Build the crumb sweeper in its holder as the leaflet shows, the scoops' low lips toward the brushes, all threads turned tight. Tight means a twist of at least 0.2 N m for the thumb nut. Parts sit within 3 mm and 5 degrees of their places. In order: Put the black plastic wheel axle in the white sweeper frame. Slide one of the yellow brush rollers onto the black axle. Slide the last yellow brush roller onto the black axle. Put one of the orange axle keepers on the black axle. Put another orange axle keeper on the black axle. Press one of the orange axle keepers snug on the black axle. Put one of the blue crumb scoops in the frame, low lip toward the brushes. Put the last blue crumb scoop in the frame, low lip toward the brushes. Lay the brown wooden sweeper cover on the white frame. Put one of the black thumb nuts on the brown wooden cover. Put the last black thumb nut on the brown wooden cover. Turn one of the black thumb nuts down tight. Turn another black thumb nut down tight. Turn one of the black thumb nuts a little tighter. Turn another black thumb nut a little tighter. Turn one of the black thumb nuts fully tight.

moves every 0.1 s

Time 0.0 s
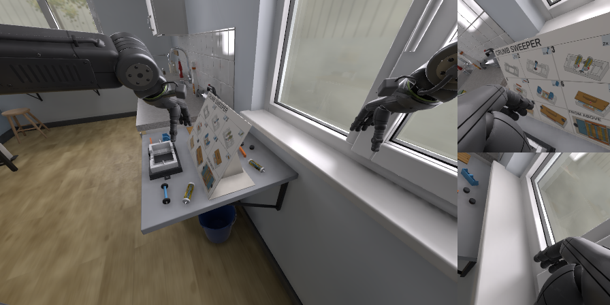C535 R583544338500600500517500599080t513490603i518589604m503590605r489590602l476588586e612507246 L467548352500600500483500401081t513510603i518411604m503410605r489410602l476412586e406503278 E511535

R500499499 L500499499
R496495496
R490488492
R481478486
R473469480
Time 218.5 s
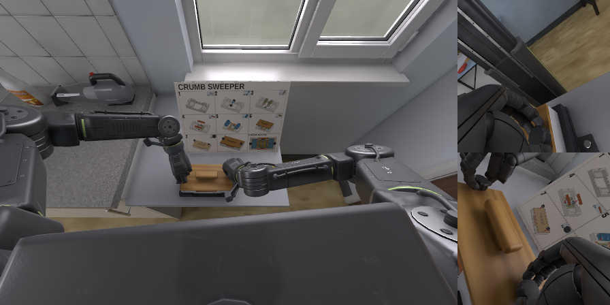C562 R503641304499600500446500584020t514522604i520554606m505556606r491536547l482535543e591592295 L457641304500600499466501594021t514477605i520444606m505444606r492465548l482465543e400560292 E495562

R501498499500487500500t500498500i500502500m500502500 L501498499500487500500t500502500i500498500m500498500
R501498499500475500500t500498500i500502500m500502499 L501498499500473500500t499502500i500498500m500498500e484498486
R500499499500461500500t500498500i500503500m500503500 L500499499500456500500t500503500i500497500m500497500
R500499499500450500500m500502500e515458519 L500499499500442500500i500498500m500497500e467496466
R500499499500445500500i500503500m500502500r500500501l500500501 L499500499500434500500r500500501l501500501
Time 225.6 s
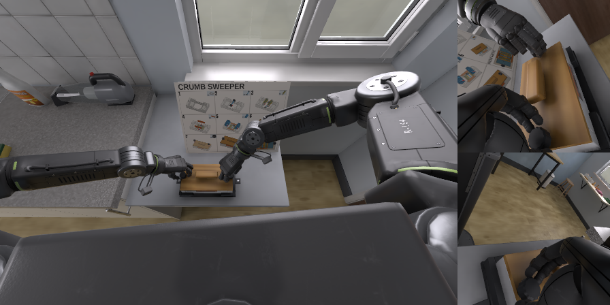C562 R504641304501600501426502433028t513519604i520560605m505559605r492534552l482533547e582560316 L458641303499600499411499454028t513481604i520441605m505441605r492466554l482468548e380561263 E495562

R499498498498441501500l500500501e460511511 L501500499501449500500l500500501
R499499498499441500500r500500502l500500501e452501513 L500499500502440500500
R500500499500441500500l500500502e447495513 L500498501502433500500l500500501
R500499499500443500500e444487512 L500497502503432500500
R501500500500457499500t499500500r500500501 L501498501502449500500
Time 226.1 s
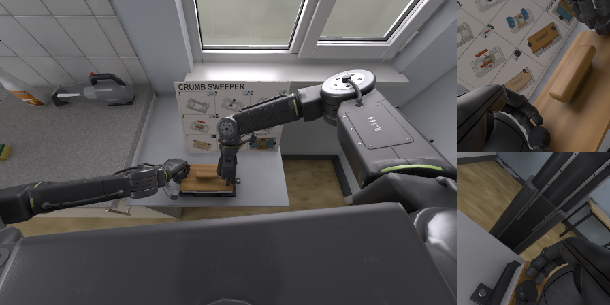C562 R503641304500600500500500400028t513519604i520560605m505559605r492534555l482533549e564561321 L458641303500600499473498404028t513481604i520441605m505441605r492466555l482468550e383575257 E495562

R501499500 L501498500502470500500
R502500500501490499500
hold
hold
R501499499
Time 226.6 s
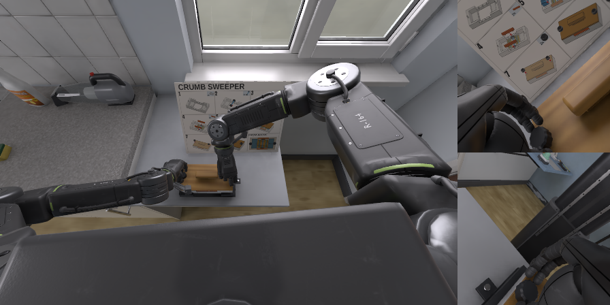C562 R503641304500600500522500402028t512519604i520560605m505559605r492534555l482533550e558559322 L458641304500600500499500400028t513481604i520441605m505441605r492466555l482468550e386581259 E495562

Rt500504500i500496500m500496500e497496501 L501500499500501501500t499496500i500505500m500505500
R500499499500501500500 L501500499500502500500
R500500499500504500500t500504500m500496500 L501500499500504500500t500496500i500505500m500505500
R501500498500507500500t500499500i500496500m500496500 L501500498500507500500t500501500i499505500m501500500
R501500498500518501500i500496500m500496500 L501501498500516501500t500498500i499501500m500501500
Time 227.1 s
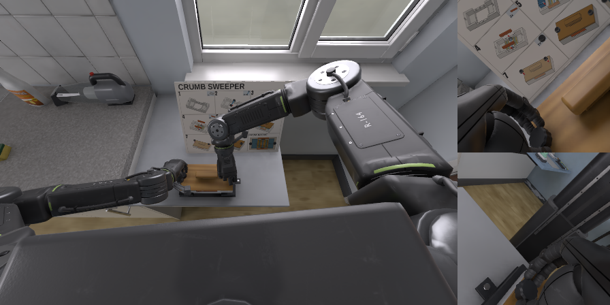C562 R503641304501600500518500402022t513520604i520556605m505555605r492534555l482533550e558558322 L458641304500600500495500400022t513479604i520445606m505444606r492466555l482468550e386580258 E495562

R501501498501535501500m500496500 L501501498500530501500t500493499i499503499m500504499r500500499l500499499
R501501499501551500500t500501500i501500500m500501500e541500494 L501501498500541500500t501489498i499505498m500506498r500500497l501500498
R501500499500560500500t501506499i500499499m500499499 L501501498500546500500t501489497i499506498m500507497
R501500500500563500500t501511498i500497499m500497498r500500498l500500498e545490491 L500500499500545499500l501500498
R502499500500563501500t501513497i499496499m500495498l501500498 L500500499500542499500t499490497i499506498m500507497r500500498l501500498
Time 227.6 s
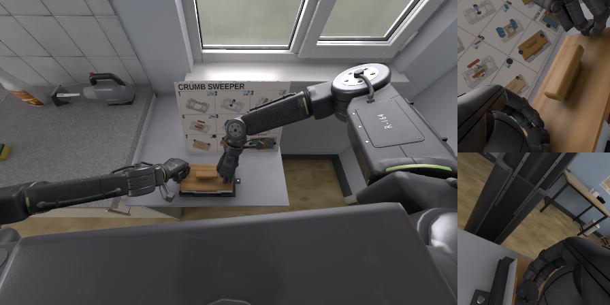C562 R503641304501600501455501411020t512521604i520553605m505554605r492534555l482533549e573558320 L458642303499600500446499416018t514476604i520447605m505445605r492466553l483468548e381571256 E495562

R502499499500559501500i499496499m500494498r500500497e536488490 L500499499500539499500m500507498r500500498
R502499499500552501500i499495499m500493498l501501498e530494490 L500499499500536500500r500500498l500500498
R501499499499544502500t502509498r500500498e526502489 L501499499500535500500e503475525
R501498498499536502500m500492497r500500498l500500498e526511487 L501499499500535500500i500506499r500500498l500500498
R501499498500530502500r500500498l500500498e527522483 L500499500500536500500t500493499i500503500m500506499r500500498l500499498e509472533
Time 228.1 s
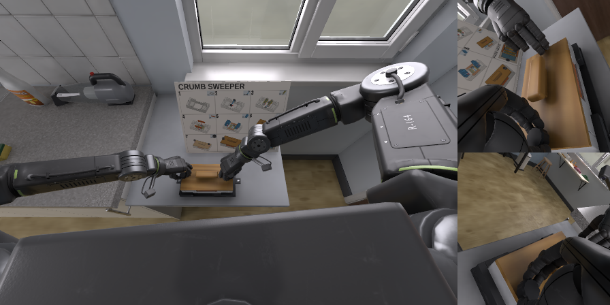C562 R503641304501600500407501463018t512523604i520553605m505555605r492534552l483533546e585556316 L458642303499600500410500455018t513476604i520447605m505445605r492466550l482467545e380561263 E495562

R501499498500527501500 L500499500500539500500e511482529
R501499498501526500500r500500498l500500498 L500500500500543501500t500491498i499503499m500506498r500499498
R501499499501527500500 L501500500500549500500t499490497i499505498l500499499
R501499499501529500500 L502499499500553499500t498489497i499506498m500507497
R502499499500534500500t504510498r500501498l500501499 L502499499499556499500t497490497r500499499
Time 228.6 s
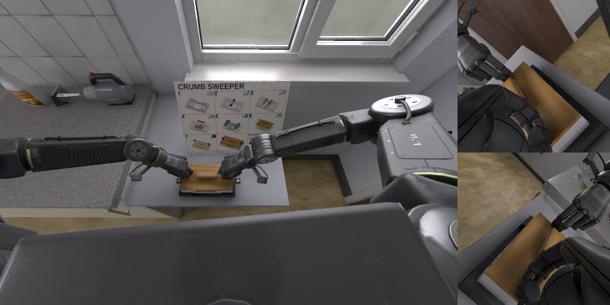C562 R503641304501600499400501500018t511523604i520553605m506555605r492534549l482533544e594568308 L457642304499600501401499516018t514476604i520447605m505445605r492466548l482466543e385557274 E495562

R502499499500540500500 L502499499499557499500l500499500e526509533
R502499499501549500500 L502499499499557500500
R502499499501557500500e496549471 L502499499499557500500e533504537
R502499499502562500500e484547478 L503499499500557500500e537499538
R502499499502556501500 L502499499500549501500
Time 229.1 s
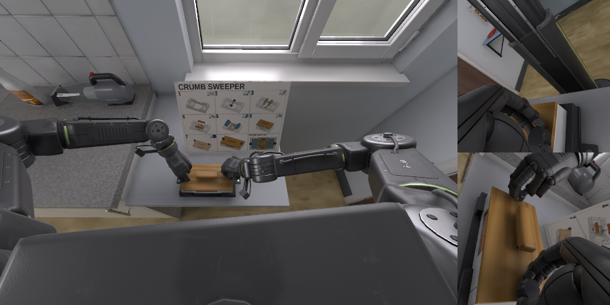C562 R503641304501600498422502562018t513524604i520554605m506555605r492535548l482534543e596586297 L458642303501600501443500582018t514477604i520447605m505446605r492465547l482465543e396559287 E495562

R502499498502538501500 L502499499500532501500
hold
Rt501508498i499493498m499491497r500501499l500501499
hold
hold
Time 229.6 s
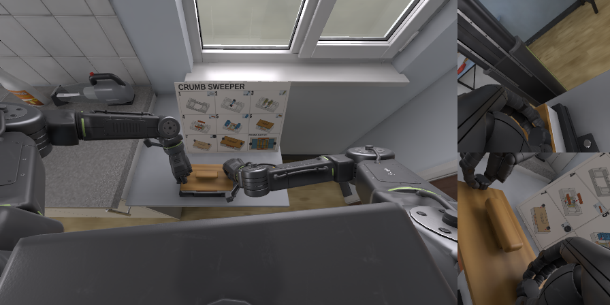C562 R503641304500600500446500584018t514524604i520554605m505555605r492535547l482535543e592593294 L458642303501600500467500594018t514477604i520447605m505446605r492465547l482465543e401559292 E495562

R501499499500500500500
hold
Lt496488497i499504499m500506498r499499499
hold
Rt500509498i499494498m500492497
hold
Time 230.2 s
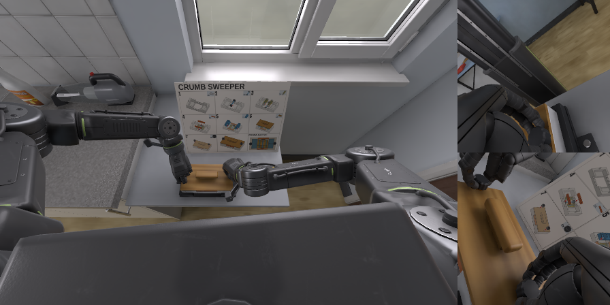C562 R503641304500600500447500585018t513523604i520553605m505554605r492536547l482535542e592593294 L458642303501600500467500594018t513477604i520447605m506446605r491464547l482465543e401559292 E495562

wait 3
R502499498500499500500t500505499i499497499m500496499 Lt498494499i500502500m500503499
R502498498500497500500t501500500i500500501m500499500 L503499498500497500500t500501500i500501500m500501500
R502498498500490500500t500499500i500501500m500501500 L503498498500491500500i500499500m500499500
R502498498500482499500t500498500i500501500m500501500 L502498498500481500500t500502500i500498500m500498500
R501499498500467499500t500497500i500501499m500502499 L502499498500464501500t499501500i500497500m500497500e479499481
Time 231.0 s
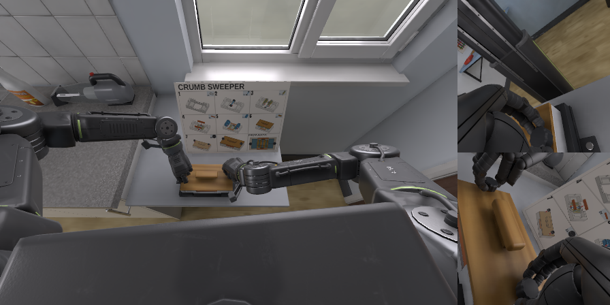C562 R503641304500600500436500577022t513521605i520556606m505557606r492536547l482535542e593591294 L458641303501600500455500589023t514480605i520445606m506444606r491464547l482465543e399559291 E495562

R500499498500455500500t500497500i500502499m500502499 L501499499500448500500t499502500i500497500m500497500
R501499499500447500500m500503499e514454523 L500499498500436500500t499502500i500497500m500497500
R501498499500444501500i500501500 L499499498500431500500e465494459
R500498499499444501500 L499499498500431500500
R500498500499446501500 L500499499500435499500t500499500i500499500m500499500r500500501l500500501
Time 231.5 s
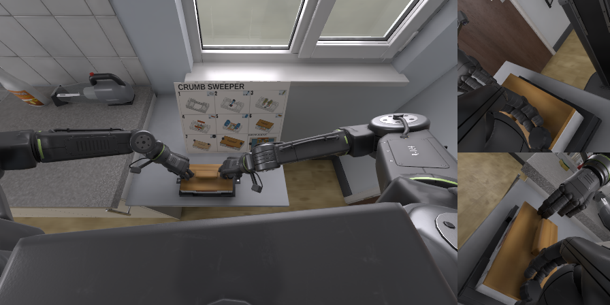C562 R503642303501600500401501512027t513519605i521558605m505560605r492536547l482535542e596574304 L457642304498600501402498521028t513482605i520442606m506441606r491464547l482465543e387557277 E495562

R501498501499449501500i500501500r500500503l501498502 L501498499500445498500r501503503l500502504e482498471
R502498504500452500500t499500500r500499503l500498504e461445536 L502498498501456498500r500502505l500501503
R502499505501452500500r500498506e469473522 L502498497501464498500r500501503l501502505
R500498503500449500500i499501500r500500504l500499505e476501511 L502499497501467499500r500500502
R499498499499444501500r500500503 L502499498500466499500r500499503
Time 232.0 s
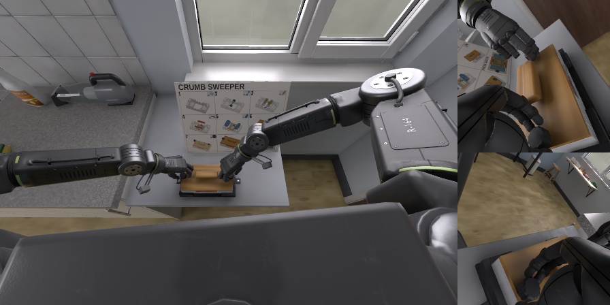C562 R504642304502600501417502444028t513519605i520559605m505560605r492534553l482533547e584557316 L458642303499600500407499462028t513481605i520441606m506440606r492466551l482467548e381558266 E495562

R499497498498441501500r500500502l501500503e469516509 L502499499500462500500
R499498498498440501500 L501500499500454500500r500499503l500500501
R499498498499440500500r500500502l500500501 L500500500501444500500r500500502l500500501
R500499498499441500500r500500501e451499512 L499499501502435500500
R501499499500441500500r500500501e448494511 L500498501503430500500
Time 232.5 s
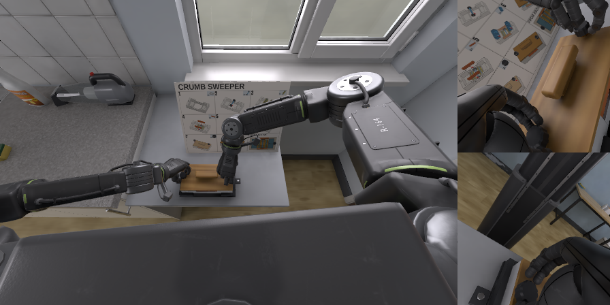C562 R503641304500600500486500401028t513519605i520560605m505560605r492534555l482533550e570562319 L458642303499600498456498410028t513481605i520441606m506440606r492466555l482467550e381571257 E495562

R501499500500451500500e453489509 L501497501503440500500r500501501
R501499500500469499500 L502497500502461500500
hold
R501500499501495499500
hold
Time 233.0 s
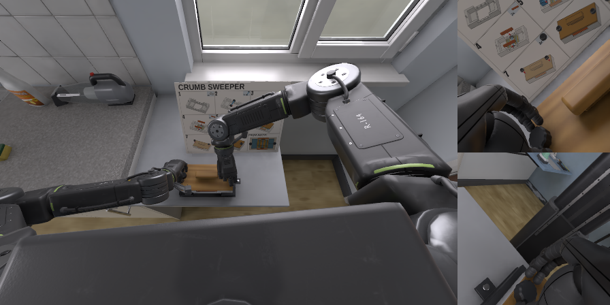C562 R503641304500600500521500402029t513518605i520560605m505560605r492534555l482533550e558559321 L458641304500600500498500400028t513481605i520441606m506440606r492466556l482467550e386581258 E495562

hold
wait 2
R501500499500501500500t500505500i500495500m500496500 L501500499500501500500t500494500i500506500m500506500
R501500499500503500500 L501500499500503500500
R501500500500506500500t500503500m500496500 L500500499500506500500t500494500i500506500m500506500
R501500500500511500500t500500499i500495500m500496500 L500500499500511500500t500498499i499502499m500502499
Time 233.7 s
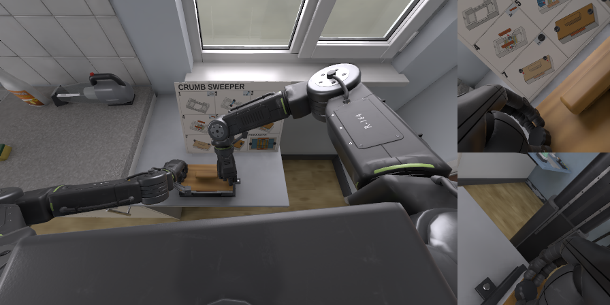C562 R503641304500600500519500402022t512521605i520555605m505556605r492534555l482533550e558560321 L458641303500600500495500400021t513478605i521445606m506444606r492466556l482467550e386581258 E495562

R501501499500527500500i500495500m500496500e520501498 L500501499500524500500t500493498i499504499m499504498r500500499
R501501499500545500500t500499500i501500500m500496500 L500501499500537500500t500488496i499506498m499506497r500500497l501500498
R501501499500558500500t501503500i500499500m500500499e546498492 L500501499501545500500t500486496i499508498m500507497e485469496
R501500500500563501500t501509499i499498499m500499499r500500499l500500499 L500500499501546500500m500506498
R501500500500564501500t501512497i499494498m500496498r500500497l501500498e544489490 L500500499500543499500t500488497r500500498l501500498
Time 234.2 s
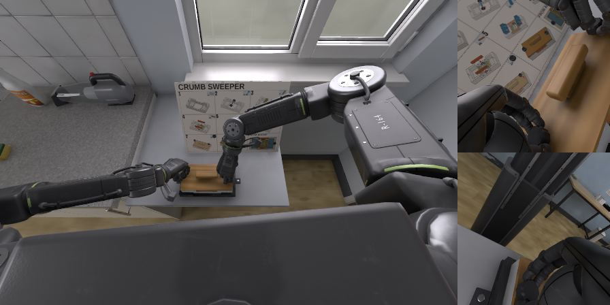C562 R503642304501600500461501408021t512521604i520553606m505555605r492534555l482533550e571559320 L458642304499600500450500413018t513476604i520446605m505444605r492467553l483467548e381572257 E495562

R501499500500562501500t501512497i499494498m500494498 L500500499500539499500i499506498r500500498
R501499500500555501500i499493498m500493498l501501498e529486492 L500499500500537499500r500500498l500500498
R501499499500547501500r500500498l501500498e526494491 L500500500500535499500
R501498499500538502500m499492497r500500498e525507488 L501500500500535500500t500488497r500500498l500500498
R501498498500532502500r500500498l500500498 L501500500500536500500e508476530
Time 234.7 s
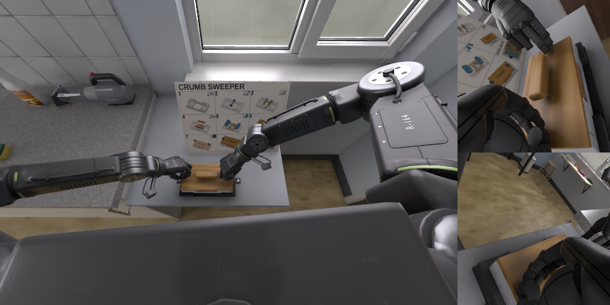C562 R503642304501600500409501459018t512523604i520553605m505555605r492534551l483533546e584556317 L458642303500600500413500451018t513476604i520446605m505444605r492467551l482467546e380562262 E495562

R501499498500528501500 L500500500500538501500e509479529
R501499499500526501500r499500498l500500498 L500500501500542500500r500499498l500499499
R501499499500526501500 L501499500500547500500
R501499499500528500500 L502499500500552499500
R501499499501532500500r500501498l500501499 L502499499500555499500
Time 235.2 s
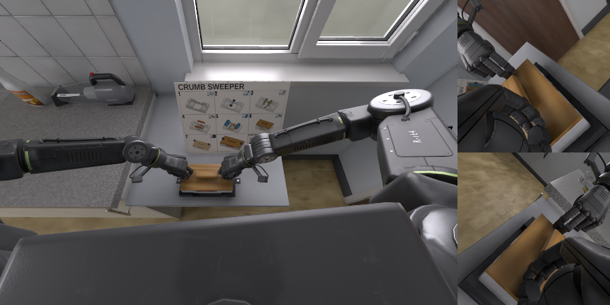C562 R503642304500600499400500496018t511523604i520553605m505555605r491534549l482533544e593566310 L457642304499600501400499510018t514475604i521446605m505444605r492466548l482466544e384557273 E495562

R502499500501537500500 L502500499499556499500t498489497i498507498r500499499l500499499
R502499500501545500500 L502500499499557500500e529507536
R502499500501554500500 L502500499499557500500
R502499500501561500500e489548475 L502500499500557500500e536498539
R502499500502561501500 L502499499500554500500r499499499
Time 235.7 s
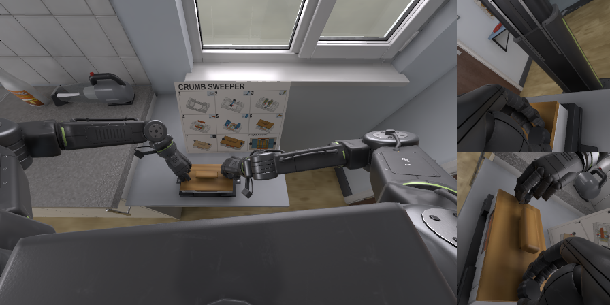C562 R503642304501600498418502557018t512523604i520553605m505555605r492535548l482534544e597584298 L458642304501600500437500578018t514476605i520446605m505445605r492465548l482465543e395560286 E495562

R502498499502546501500e480531489 L502499499500539501500
hold
hold
L502500499500503501500
Lt497488496
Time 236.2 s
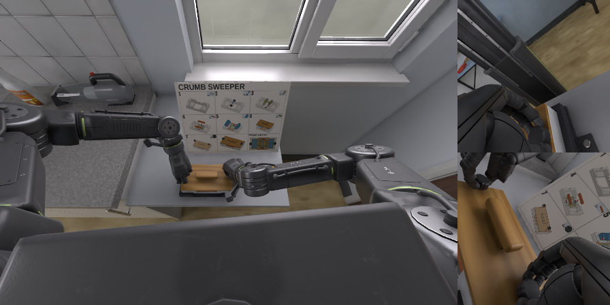C562 R503642304500600500446500584018t512523604i520553605m505555605r492535548l482534544e592592294 L458642304501600500467500594018t514476605i520446605m505445605r491464547l482465543e401559292 E495562

hold
hold
R501499499
hold
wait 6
R502499499500499500500t501507499i499495499m500495499r500501499l500501500 L502499498500499500500t497492498i499504499m501504499
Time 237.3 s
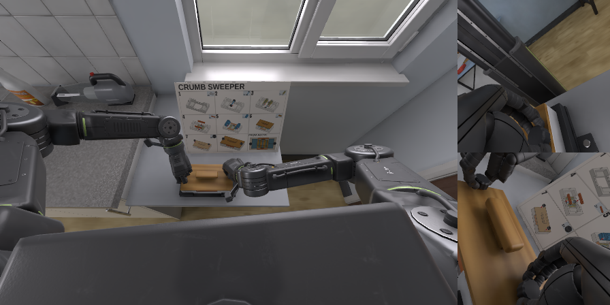C562 R503642304500600500446500584018t512523604i520553605m505555605r492535548l482534544e591592295 L458642304501600500467500595018t513476604i520446605m505445605r491464547l482465543e401559292 E495562

R502498499500497500500t500502500i500499500m500498500r500501500l500501500 L502499498500497500500t499498500i500501500m500501500
R502497498500491500500t500499500i500501500m500501500r500499500l500499500 L502498498500491501500t500501500i500499500m500499500
R502497498500482500500t500499500i500501500m500501500r500499500l500499500 L502498499500481501500t500501500i500498500m499499500
R502498499500468500500t500498499i500502499m500502499 L502498499500464501500t500501500i500498500m500498500e479499481
R501499499500455500500t500498500i500502500m500502500 L501499499501448500500t500502500i500498500m500497500
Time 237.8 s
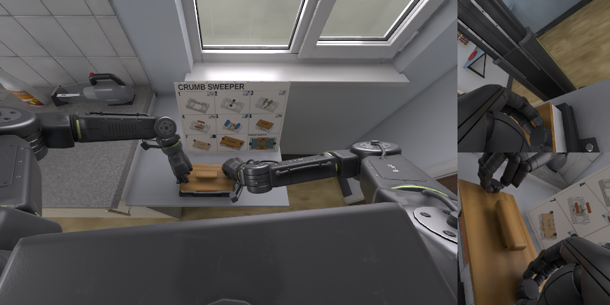C562 R503641304500600500432500573022t512521604i520556606m505557606r492534547l482534543e594588296 L458641304500600500450500587023t513479605i520444605m504443605r491464547l482465543e397559289 E495562

R501499499500447500500i500502500m500502500e513453523 L500499498501436500500i500498500e465496462
R500499499499444501500t500499500 L499499498500431500500t500502499
R500498499499445501500 L499499498500431499500t500501499
R500498500499446501500 L500499499500434499500i500498500r500500502l500500501
R501498501499450501500i500502499r500500501l501500501 L501499499500446498500r500501503l500502505e482496472
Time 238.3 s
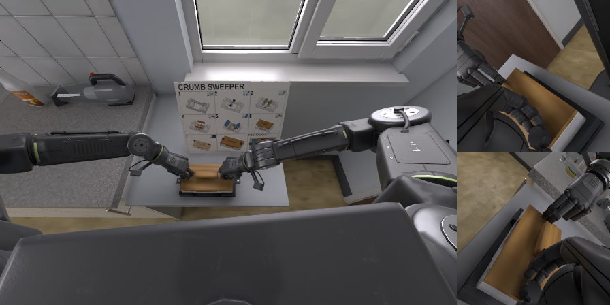C562 R503642303501600500400501505026t512520604i520557606m505559606r492534547l482534543e594568308 L457642304498600500401498512027t513481604i520442605m505441605r491464547l482465543e385557274 E495562

R502498504500454500500r500499503l501500503e458440537 L502498498501458498500r500502506l500501504
R502499506501456500500i500502500m501501500r500499506e471471521 L502498497500466498500t500500501l500501502
R501499504501452500500l500499505e481504508 L502498497500468499500r500500503l501501502
R499498499499446501500e482521504 L502499498500467499500r500500503l501501502
R500497497498442501500r500500502 L502499499501463500500r500500502
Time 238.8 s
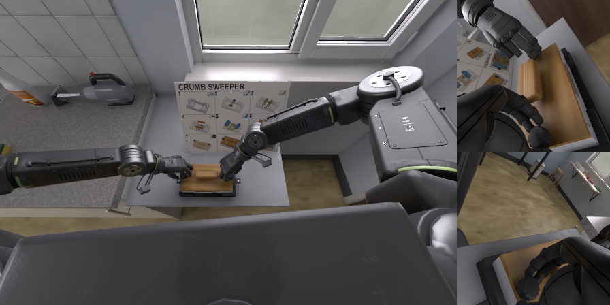C562 R504642305502600501419502441027t512520604i520560606m505560606r492533553l482533548e583558316 L458642303500600499409499459028t513481605i520440605m505441605r491466553l482467548e380559264 E495562

R499498497498440501500e465516509 L501500499501456500500
R499498498499440501500r500500501l500500501 L500499500501446501500r500500501l500500501
R499499499499441500500t500499501r500500501e451501512 L500499501502437500500
R500499499500441500500e446495512 L500498502502431500500
R501500500500448499500e449489510 L501497501503437500500
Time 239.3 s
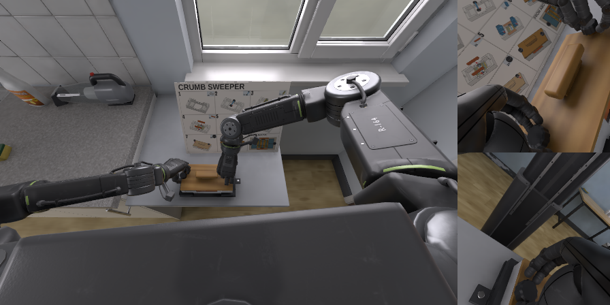C562 R503641304499600500490500400028t512519605i520560606m506560606r492533555l482532550e566562320 L458642303499600498461498408028t513481605i520440605m505441605r491466555l482468550e382573257 E495562

R501500500500465499500 L501498500502457500500
R501500500500482499500 L501498499502478500500
hold
hold
L501500499500499501500
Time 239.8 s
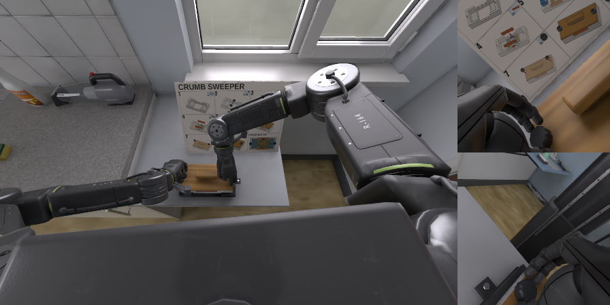C562 R503641304500600499521499402028t512519605i520560606m506560606r492533555l482532550e558559322 L458641304500600500498500400028t513481605i520440605m505441605r491466555l482468550e386581258 E495562

L501500499
R501499499
hold
Rt500503500i500497500m500498500 Lt500497500i500502500m501502500
R501500499501501500500t500507500i500494500m500494500 L501499499500501500500t500494500i500506500m501505500
R501500499501502500500 L501500499500502500500
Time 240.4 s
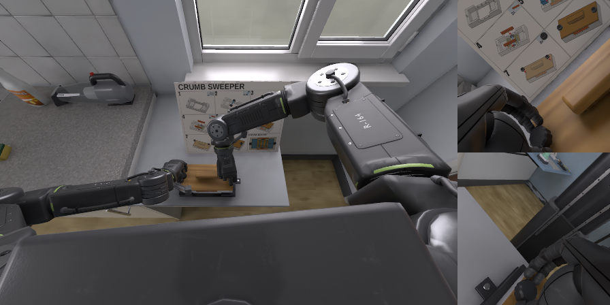C562 R503641304500600500521500402025t512520605i520557606m506558606r492533555l482532550e558559322 L458641304500600500498500400024t513479605i520442605m505442605r491466555l482468550e386581258 E495562

R501500499501505500500t500501500i500494500m500494500 L501500499500505500500t499494500i500506500m500505500
R502500498500509500500i499494499m500494499 L501500499500509500500t499497499i499501499m500501499
R502500498500524500500t501507498i499497499m500498499e519500498 L501500499500522500500t500493498i499503499m499503499
R502501499500542500500t502513497i499497499m500497498r500501499l500501499 L501501499500536500500t501488497i499505499m499505498r500500498l501499498
R502501500500556500500t503519495i499496498m499496497r500500497l501500498e544498493 L501500499500545500500t501486496i499507498m500506498
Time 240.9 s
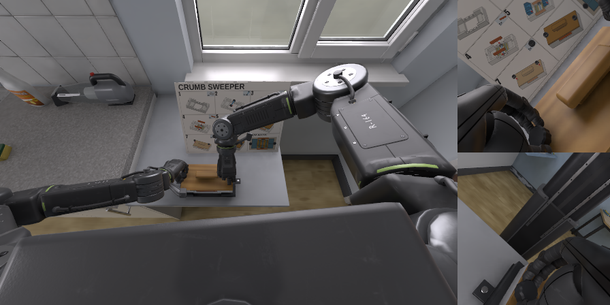C562 R503642304501600501498501400020t511521605i520553605m506554605r492533555l482533550e563559321 L458642304500600500477500403019t513477605i520445605m505445605r491466555l482467549e384577257 E495562

R502500499500562501500t503517496 L501500499500546500500t500487496r500500497
R502500499500563501500r500500498l501500498e545491490 L501500499500544499500t500487496m500506498l501500498
R501500498500562501500t504514496m500495498r500500498l501500498 L501500499500540499500r500500498l500500498
R501500498500556501500i499494498m500494498r500500498e530486492 L501499499500537499500r500500498
R501499498500549501500e524492492 L501499499500535499500e501475522
